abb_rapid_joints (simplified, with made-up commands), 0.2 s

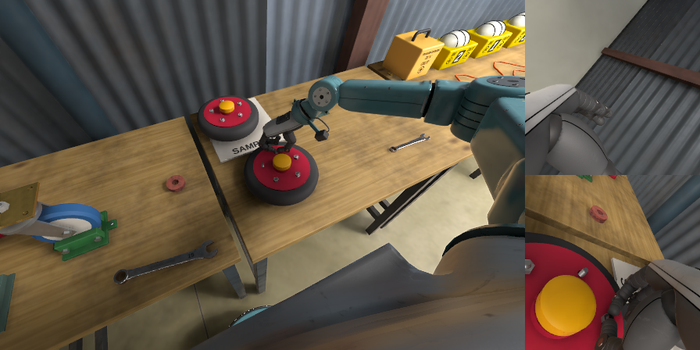R joints 74 59 -85 94 94 -43 -28, 513 -253 54, 0 0 -100, 57 82 0, 0, tips 18 36 106, 20 57 106, 7 44 70. L joints 32 99 20 133 34 -80 145, 433 438 631, 100 -9 2, -8 -96 -26, 96, tips 15 12 123, 21 -106 124, 4 -106 125. Torso joints 309. Base. Head -25 54. Camera 133 -31 535, 53 -25 -81, -42 -91 0
T_ROB_R: MoveAbsJ [74.3,58.6,-84.7,93.7,93.9,-42.8,-28.0], v10, fine, tool0;
T_ROB_R: g_MoveTo 0.0;
T_ROB_R: Set_thumb [17.7,36.3,106.1];
T_ROB_R: Set_index [20.0,56.8,106.4];
T_ROB_R: Set_middle [6.5,44.1,70.3];
T_ROB_L: MoveAbsJ [32.5,98.8,20.2,133.0,34.0,-79.6,144.8], v10, fine, tool0;
T_ROB_L: g_MoveTo 96.0;
T_ROB_L: Set_thumb [15.1,11.9,123.1];
T_ROB_L: Set_index [21.2,-105.6,124.3];
T_ROB_L: Set_middle [4.1,-106.2,125.3];
Set_torso [309.3];
Set_base [0.0,0.0,0.0];
Set_head [-25.1,53.9];

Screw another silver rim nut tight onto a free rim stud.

T_ROB_R: MoveAbsJ [71.8,54.4,-78.9,85.1,105.4,-53.4,-52.8], v200, fine, tool0;
T_ROB_R: g_MoveTo 2.8;
T_ROB_R: Set_thumb [17.7,33.3,106.1];
T_ROB_R: Set_index [20.0,59.8,106.4];
T_ROB_R: Set_middle [6.5,43.7,71.8];
T_ROB_L: MoveAbsJ [32.4,98.9,20.2,133.0,34.1,-79.6,144.9], v10, fine, tool0;
